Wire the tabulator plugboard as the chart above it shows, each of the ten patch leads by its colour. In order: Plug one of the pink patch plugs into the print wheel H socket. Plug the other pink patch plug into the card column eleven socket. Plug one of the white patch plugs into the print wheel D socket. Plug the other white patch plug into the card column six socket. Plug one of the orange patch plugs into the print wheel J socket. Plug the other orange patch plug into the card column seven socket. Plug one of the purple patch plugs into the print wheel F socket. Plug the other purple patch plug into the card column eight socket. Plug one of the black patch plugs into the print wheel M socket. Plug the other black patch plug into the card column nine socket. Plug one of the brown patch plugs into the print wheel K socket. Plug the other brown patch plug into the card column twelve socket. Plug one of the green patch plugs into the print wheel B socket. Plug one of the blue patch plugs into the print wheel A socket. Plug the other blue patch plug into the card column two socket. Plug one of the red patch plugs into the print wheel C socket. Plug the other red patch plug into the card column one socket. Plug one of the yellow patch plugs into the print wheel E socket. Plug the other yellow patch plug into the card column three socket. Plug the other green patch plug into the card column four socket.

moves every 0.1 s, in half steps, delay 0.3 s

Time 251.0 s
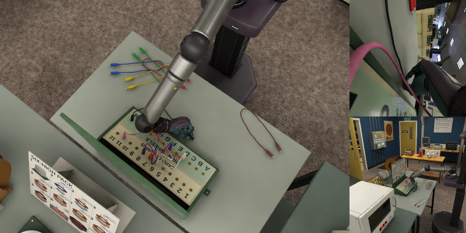C571 R514837345553571453566500575000t515537624i516559626m507544566r490541558l479540552e516744398

R480404513508516499500t500504499i500496499m500500501r500501501l500500501
R469394518519538496500m500500503r500500502l500500502
R461400519529560494500r500499503l501499503
R459414517536572489500m499500503
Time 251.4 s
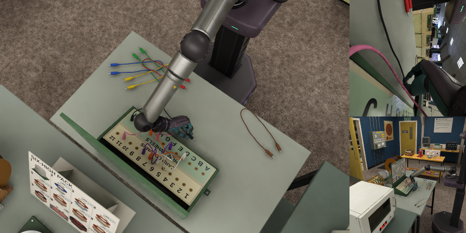C571 R513830346552571453567499574001t515536624i516559626m507545563r490542557l478541551e517735398

R462430513538578485500e477428533
R462444509539582481500e479438534
R463452507539582477500
R463458505538584475500
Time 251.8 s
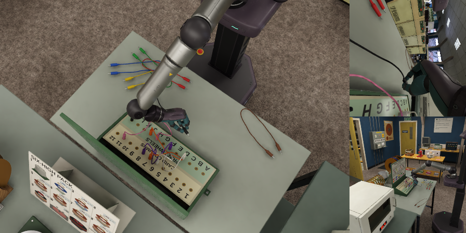C571 R506815348539577450587487548001t515536625i516560626m506544567r490542560l479540554e515720403

R463462503536582471500
R464466501535582468500
R464470501531582466500
R464472499529582464500
